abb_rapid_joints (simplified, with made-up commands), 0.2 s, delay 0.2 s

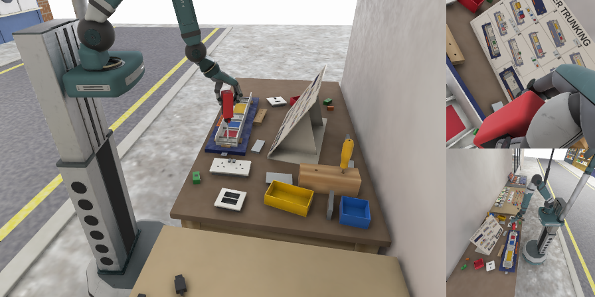R joints -11 33 136 -26 -1, 477 99 202, -1 -1 -100, 98 21 -1, 36, tips 16 20 124, 24 70 125, 7 71 125. Torso joints 865. Base. Camera 551 -992 688, -8 84 -54, 100 7 -3
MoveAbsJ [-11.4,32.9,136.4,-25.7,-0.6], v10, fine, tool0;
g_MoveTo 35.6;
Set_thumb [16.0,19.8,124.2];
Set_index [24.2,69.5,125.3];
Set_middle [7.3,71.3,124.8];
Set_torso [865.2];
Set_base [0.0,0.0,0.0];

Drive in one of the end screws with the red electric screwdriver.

MoveAbsJ [-11.3,33.4,136.4,-26.1,-0.7], v10, fine, tool0;
g_MoveTo 21.1;
Set_thumb [20.3,59.9,109.2];
Set_index [21.3,47.9,118.3];
Set_middle [5.9,51.6,116.9];
Set_base [0.1,0.0,0.0];
